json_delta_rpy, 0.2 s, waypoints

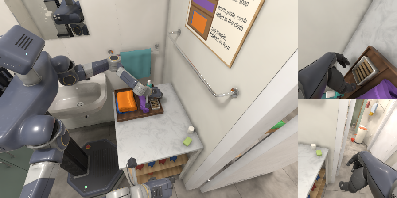R 487 -420 191, 22 38 -90, 96 -25 13, 34, tips 15 13 125, 15 80 125, 6 43 74, -10 40 66, -21 39 60. L 600 128 80, 0 44 -90, -100 0 0, 56, tips 15 -11 125, 24 -82 125, 7 -82 125, -10 -41 66, -22 -40 59. Base. Camera 404 -550 850, 15 66 -74, 97 -23 -1

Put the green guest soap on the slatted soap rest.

{"right": {"position": {"x": 0.0, "y": -0.1, "z": 0.0}, "rotation": {"roll": -0.1, "pitch": 0.1, "yaw": 0.0}, "thumb": {"thumb_x": 0.1, "thumb_y": -0.1, "thumb_z": 0.0}, "index": {"index_x": 0.0, "index_y": -0.4, "index_z": 0.0}, "middle": {"middle_x": 0.0, "middle_y": 0.0, "middle_z": 0.1}, "ring": {"ring_x": 0.0, "ring_y": -0.1, "ring_z": -0.4}, "little": {"little_x": 0.3, "little_y": 0.0, "little_z": 0.1}}, "left": {"position": {"x": -0.2, "y": 0.4, "z": 14.8}, "rotation": {"roll": 0.0, "pitch": 0.1, "yaw": 0.1}, "thumb": {"thumb_x": 0.0, "thumb_y": 0.2, "thumb_z": 0.0}, "index": {"index_x": 0.1, "index_y": -0.5, "index_z": 0.0}, "middle": {"middle_x": 0.0, "middle_y": 0.3, "middle_z": 0.1}, "ring": {"ring_x": 0.0, "ring_y": -0.1, "ring_z": -0.1}, "little": {"little_x": 0.6, "little_y": 0.5, "little_z": 0.4}}, "base": {"forward": 0.1, "left": 0.0, "turn_left": 0.0}}
